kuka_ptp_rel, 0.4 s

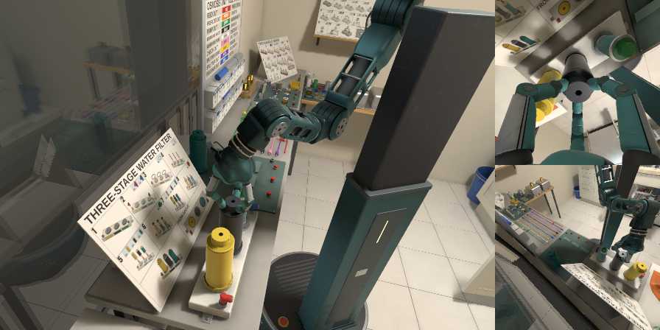R joints -116 33 81 -19 -80 -153, -114 488 204, 2 -3 -100, -7 -100 3, 32, tips 0 -24 150, 22 13 151, -20 12 150. Torso joints 839. Base. Camera -634 664 697, 77 -30 -56, -31 -95 9

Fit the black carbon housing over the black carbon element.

PTP_REL {A1 -0.05, A2 -1.05, A3 1.50, A4 -1.62, A5 -0.08, A6 3.67}
GRIP(17.6)
SET_thumb({thumb_x 0.0, thumb_y -3.9, thumb_z 3.0})
SET_index({index_x 4.1, index_y 2.1, index_z 6.0})
SET_middle({middle_x -4.0, middle_y 3.0, middle_z 6.0})
